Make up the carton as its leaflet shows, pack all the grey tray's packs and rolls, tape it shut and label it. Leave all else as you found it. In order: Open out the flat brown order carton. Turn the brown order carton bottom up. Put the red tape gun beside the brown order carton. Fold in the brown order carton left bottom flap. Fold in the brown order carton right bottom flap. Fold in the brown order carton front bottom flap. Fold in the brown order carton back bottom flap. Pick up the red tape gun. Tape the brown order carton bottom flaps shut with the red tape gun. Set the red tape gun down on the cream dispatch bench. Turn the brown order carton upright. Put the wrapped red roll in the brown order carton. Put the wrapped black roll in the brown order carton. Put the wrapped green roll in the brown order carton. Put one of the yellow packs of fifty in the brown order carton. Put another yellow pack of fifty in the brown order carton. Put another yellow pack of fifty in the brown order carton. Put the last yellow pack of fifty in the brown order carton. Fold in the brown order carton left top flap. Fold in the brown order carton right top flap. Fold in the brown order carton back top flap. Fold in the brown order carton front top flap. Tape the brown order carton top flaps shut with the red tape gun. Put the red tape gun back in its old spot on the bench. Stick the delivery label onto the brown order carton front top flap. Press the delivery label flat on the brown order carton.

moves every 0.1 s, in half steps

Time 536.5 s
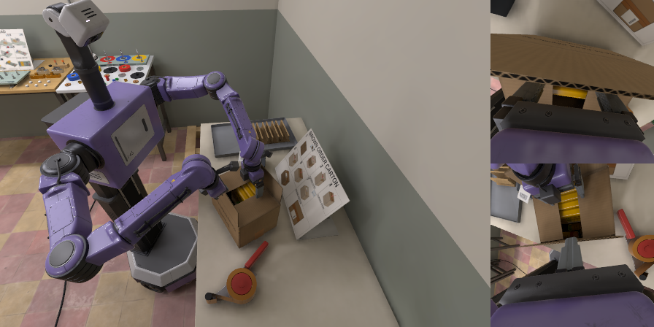C546 R480662378529587540554519418000e404633305 L508694404503600502551500414094e472617477

R436550501497506474500
R468564505500502484500
R499546511
R526520518499500498500
R540510524
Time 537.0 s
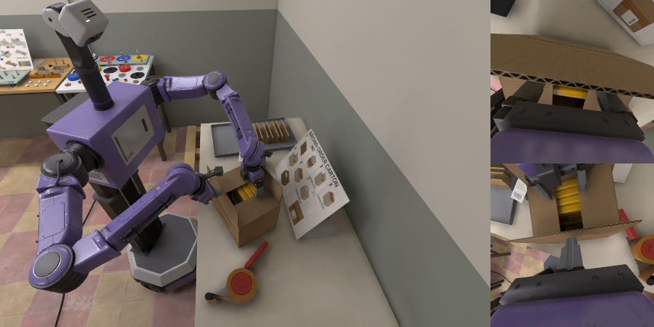C546 R477672380539584538554513417000e395637301 L508694404503600502551500414094e472617477

R546512529
R548522530
R552528529
R552534531
R550540530
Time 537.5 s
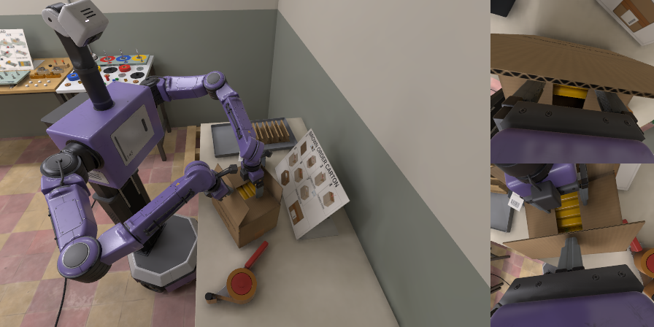C546 R488677386538584538554513417000e406639307 L508694404504600502551500414094e472617477

R546548529
R538552523e528530527
R530550519
R520546513
R515542510
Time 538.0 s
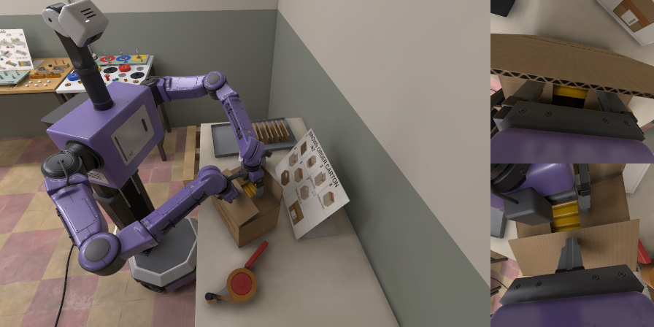C546 R495687390539584538554513417000e412645313 L508694404503600502551500414094e472617477

R510538507
R508530506
R505522503
hold
L501504502
hold
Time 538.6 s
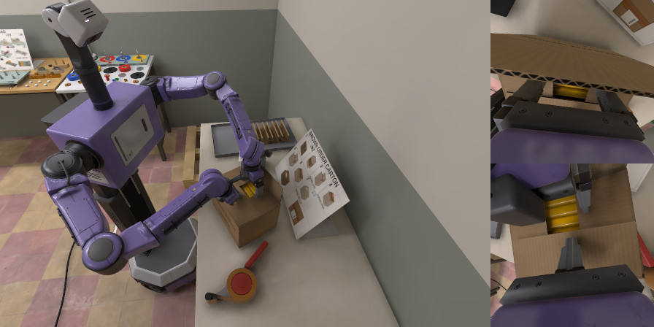C546 R496691391539584538554512417000e413647314 L508694404504600502551500414094e472617477

hold
L496462507492476502500
L491420513485450504500
L490386517479434506500e486432562
L488384518477432507466e483438565
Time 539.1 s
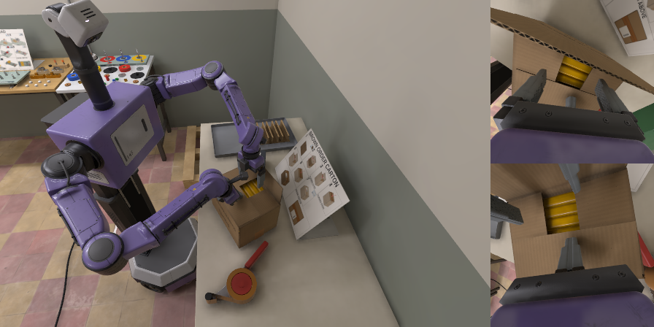C546 R496691391539584538554512417000e413647314 L506680406502600493574494433094e470610483

L493396519477432507500
L500414523477430507500
L508440527477430507500
L513462532477432507500
L518480534477432507500e482486561
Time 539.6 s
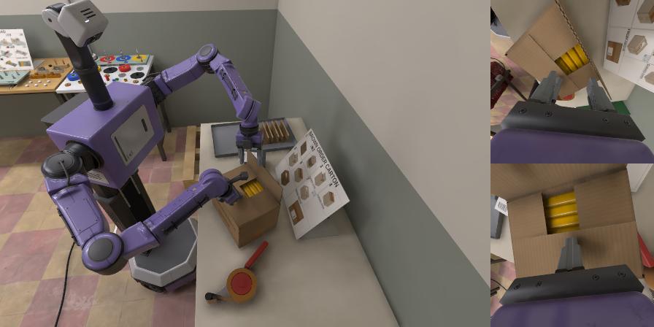C546 R496691391539584538554512417000e413647314 L506664412507597477598489484060e465599498

L521490538477432507500
L520502536477432507500
L519514532477434507500
L517538522477434507500
L511556511479438506500e493500519
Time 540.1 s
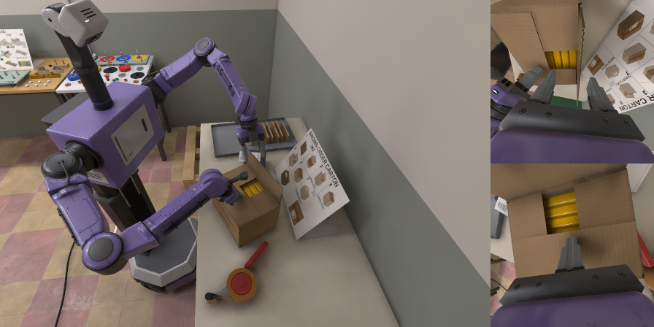C546 R496691391539584538554512417000e413647314 L510667419518592465592496538060e461597509

L498548499485456504500e497500505
L484528488
L472514481
L464514477
L462520475
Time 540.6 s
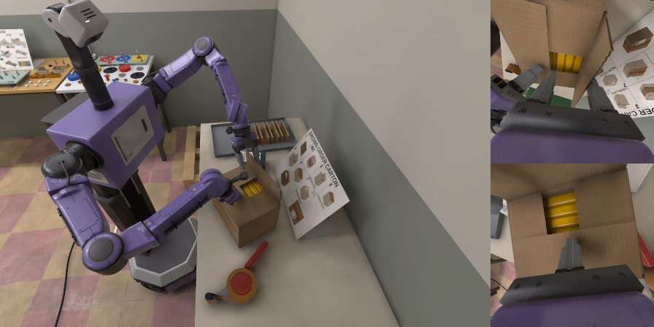C546 R496691391539584538554512417000e413647314 L505673416523590464586499551061e461595508

L462528475
L462538477
L465544479
L465546479e510506476
L467546480
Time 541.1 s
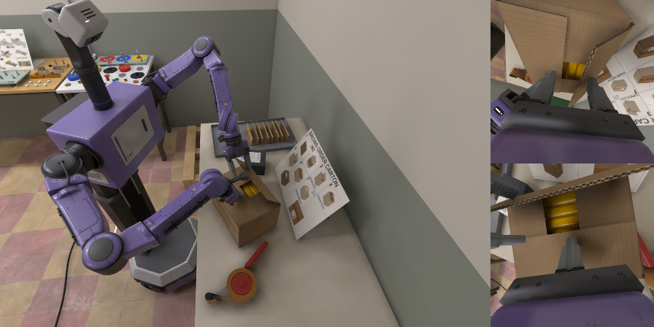C546 R496691391539584538554512417000e413647314 L497680411523590464586498551061e461593503

L472548483
L477548486
L482548488
L487544491
L493536496
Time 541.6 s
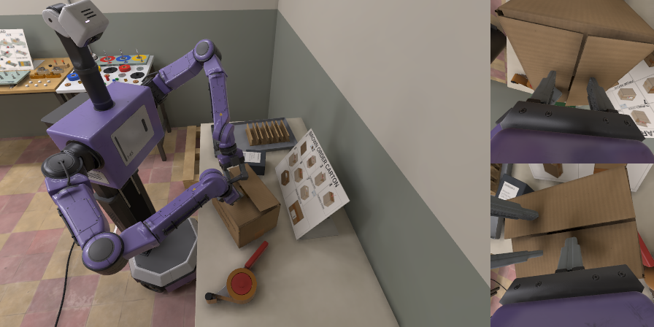C546 R496691391539584538554512417000e413647314 L492689408523590464586498551061e463594497

L498526499
hold
L500510500
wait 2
R498494494
R497478482501500502540
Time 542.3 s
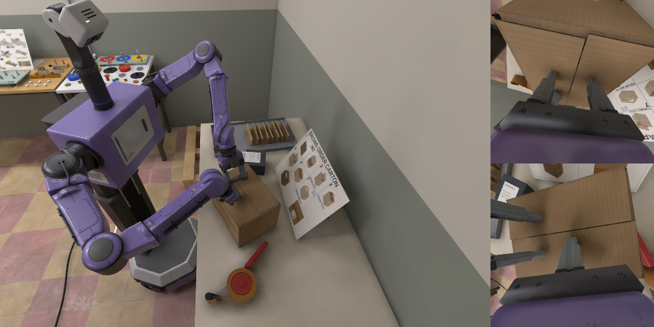C546 R495690391539584538554512417000e413647314 L492691408523590464586499551060e463595496

R506462446497498503540
R519456412493494506540
R530470384483490513523
R533486374473484522500
R532502370466482526500
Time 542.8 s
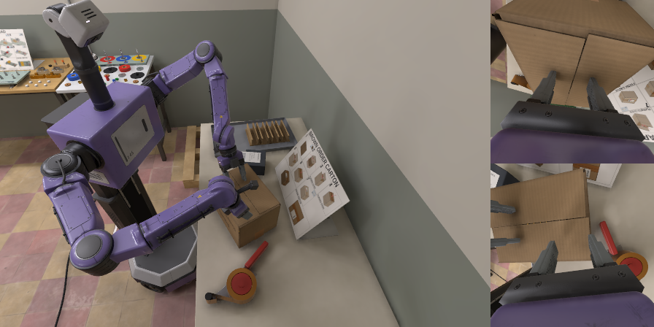C546 R500684368527592529559508420060e411638311 L492691408523590464586499551060e463595496

R530512371464480529500
R525538383464480529500
R521568398464480529500
R514600423464482527500
R507618444464482527500
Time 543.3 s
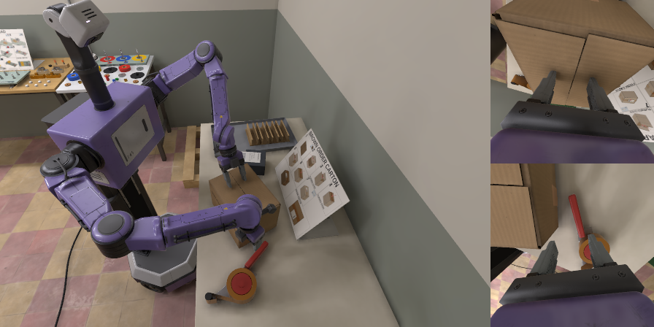C546 R505697345503600506570502429060e422632320 L492691408522590464586499551060e463595496

R503628458464480527500
R503624466466480526500
R502584477476486517500
R502540491
hold
